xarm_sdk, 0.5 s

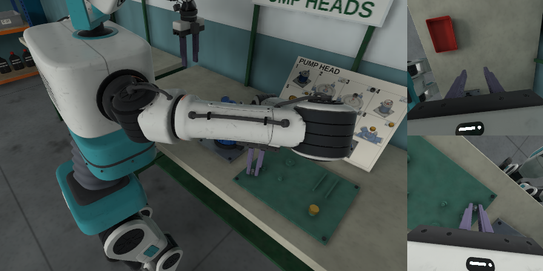R 390 -275 15, 0 0 -100, -57 82 0, 16. L 488 216 219, 0 0 -100, 99 12 0, 52. Base. Camera -101 -614 625, 49 61 -63, 78 -62 1
right.set_servo_cartesian([389.6, -274.8, 15.3, -179.9, 0.1, -145.5])
right.set_gripper_position(105)
left.set_servo_cartesian([487.9, 215.6, 219.3, 179.8, 0.2, 96.7])
left.set_gripper_position(345)
base.move(0.0, 0.0, 0.0)

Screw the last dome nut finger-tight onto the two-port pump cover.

right.set_servo_cartesian([391.1, -271.6, 34.7, -179.9, 0.0, -141.9])
right.set_gripper_position(0)
base.move(-0.1, 0.0, 0.0)
